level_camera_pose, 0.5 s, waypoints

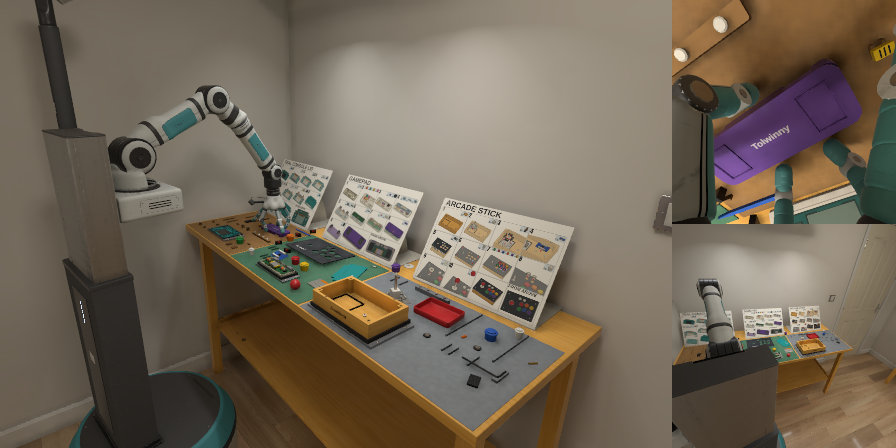R -275 591 1743, 0 100 0, 72 0 69, 76, tips 0 -46 147, 113 -37 129, 27 37 147, -27 37 147, -112 -36 130. Base. Camera 1465, 0 31 95, 100 -1 0
R431648686500600500572500569076t500500500i500500500m500500500r500500500l500500500 B500500500

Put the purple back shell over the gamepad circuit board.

R431649685500600500572500569071t500504500i499500500m498497500r502497500l498500498
